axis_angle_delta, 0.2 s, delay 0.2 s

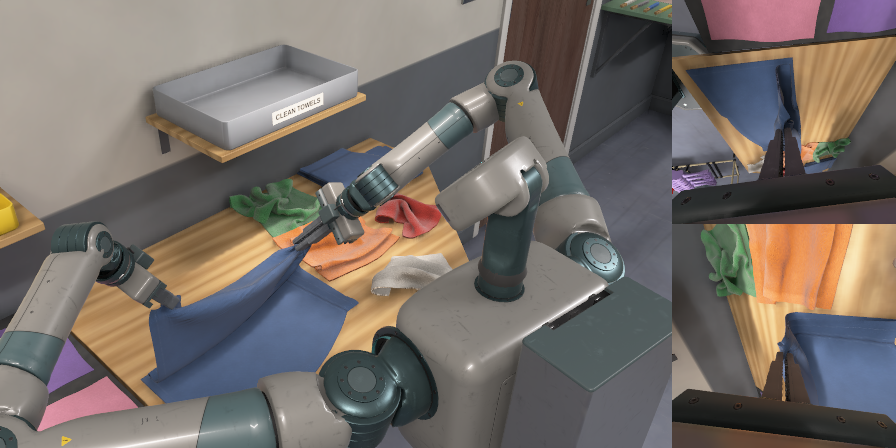R 649 -47 131, 57 37 -74, -81 11 -57, 5. L 534 314 223, 24 -51 -82, 96 26 12, 4. Base. Camera -395 611 1015, 67 -49 -56, -59 -81 0

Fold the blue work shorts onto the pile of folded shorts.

right position: -2.3 -0.5 -2.0; rotation: -0.43 0.52 0.74 2.7; gripper: 0.7
left position: -4.7 -0.9 -4.4; rotation: -0.39 0.57 -0.73 5.7; gripper: 0.6
base: 0.0 0.0 0.0
